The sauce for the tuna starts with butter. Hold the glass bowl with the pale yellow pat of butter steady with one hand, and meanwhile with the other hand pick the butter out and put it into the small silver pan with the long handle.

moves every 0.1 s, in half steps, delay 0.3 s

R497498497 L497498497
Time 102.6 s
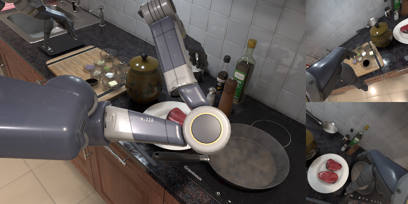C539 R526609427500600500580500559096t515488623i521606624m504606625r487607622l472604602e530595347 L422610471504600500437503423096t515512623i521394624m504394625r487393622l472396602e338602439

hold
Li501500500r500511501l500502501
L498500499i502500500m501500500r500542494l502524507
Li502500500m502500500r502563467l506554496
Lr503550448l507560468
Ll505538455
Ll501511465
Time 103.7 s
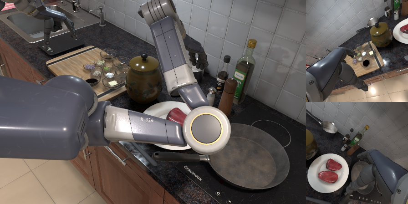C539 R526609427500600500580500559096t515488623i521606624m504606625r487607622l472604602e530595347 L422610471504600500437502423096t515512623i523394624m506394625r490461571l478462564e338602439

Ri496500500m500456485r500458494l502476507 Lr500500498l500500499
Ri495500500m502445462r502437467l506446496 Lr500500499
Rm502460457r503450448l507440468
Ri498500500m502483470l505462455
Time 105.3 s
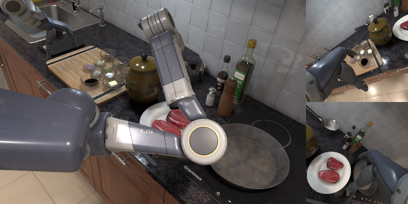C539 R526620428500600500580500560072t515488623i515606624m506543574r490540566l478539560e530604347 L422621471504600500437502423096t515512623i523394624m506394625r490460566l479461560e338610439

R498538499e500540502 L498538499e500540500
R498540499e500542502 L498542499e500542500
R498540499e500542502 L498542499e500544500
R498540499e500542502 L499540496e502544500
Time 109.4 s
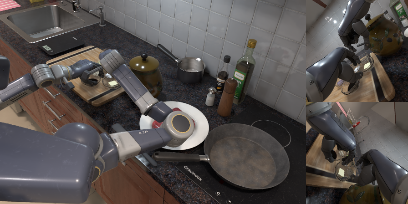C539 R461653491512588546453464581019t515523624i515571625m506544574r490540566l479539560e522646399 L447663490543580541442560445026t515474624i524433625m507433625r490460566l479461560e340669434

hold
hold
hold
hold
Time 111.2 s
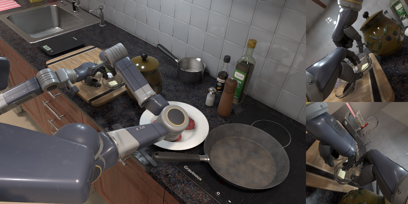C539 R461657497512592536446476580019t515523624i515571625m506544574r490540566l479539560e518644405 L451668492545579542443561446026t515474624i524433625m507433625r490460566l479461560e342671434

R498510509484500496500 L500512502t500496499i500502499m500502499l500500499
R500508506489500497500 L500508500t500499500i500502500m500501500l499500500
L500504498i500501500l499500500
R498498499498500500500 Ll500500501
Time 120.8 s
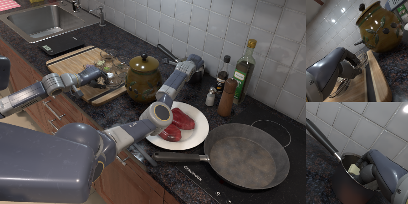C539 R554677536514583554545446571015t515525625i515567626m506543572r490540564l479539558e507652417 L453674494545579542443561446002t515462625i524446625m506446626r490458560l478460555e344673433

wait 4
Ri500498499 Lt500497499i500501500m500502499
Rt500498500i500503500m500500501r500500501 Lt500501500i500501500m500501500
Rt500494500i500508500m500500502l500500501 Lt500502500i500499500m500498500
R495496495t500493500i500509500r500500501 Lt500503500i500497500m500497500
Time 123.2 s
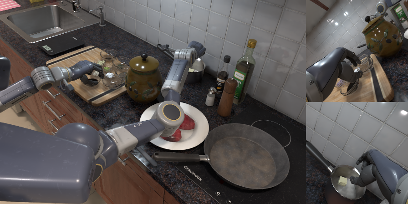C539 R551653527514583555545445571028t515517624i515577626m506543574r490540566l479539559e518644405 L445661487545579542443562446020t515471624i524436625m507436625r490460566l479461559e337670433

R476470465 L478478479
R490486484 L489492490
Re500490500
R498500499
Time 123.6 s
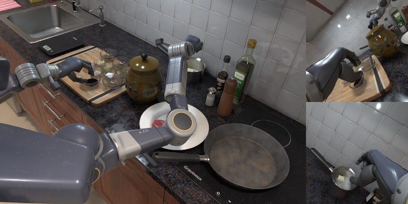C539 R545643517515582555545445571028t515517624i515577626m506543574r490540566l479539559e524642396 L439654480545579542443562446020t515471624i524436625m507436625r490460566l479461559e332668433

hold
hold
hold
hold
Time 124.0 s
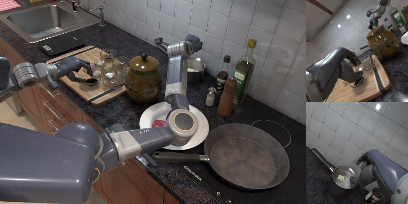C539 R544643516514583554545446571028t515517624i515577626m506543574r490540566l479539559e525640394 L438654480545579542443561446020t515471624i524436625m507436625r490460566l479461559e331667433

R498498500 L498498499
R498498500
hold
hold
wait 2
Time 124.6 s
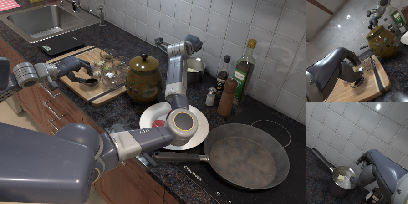C539 R544643516514583554545446571028t515517624i515577626m506543574r490540566l479539559e524640395 L438654480545579542443561446020t515471624i524436625m507436625r490460566l479461559e331667433

hold
hold
hold
hold
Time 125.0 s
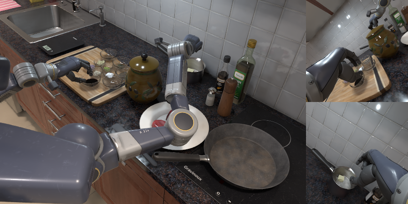C539 R544643516514583555545446571028t515517624i515577626m506543574r490540566l479539559e524640395 L438654480545579542443561446020t515471624i524436625m507436625r490460566l479461559e331667433

hold
hold
hold
hold
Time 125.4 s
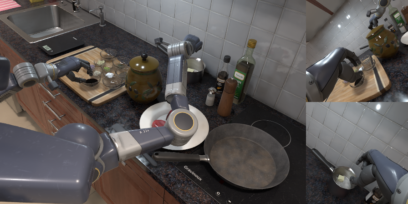C539 R544643516514583554545446571028t515517624i515577626m506543574r490540566l479539559e524640395 L438654480545579542443561446020t515471624i524436625m507436625r490460566l479461559e331667433

done
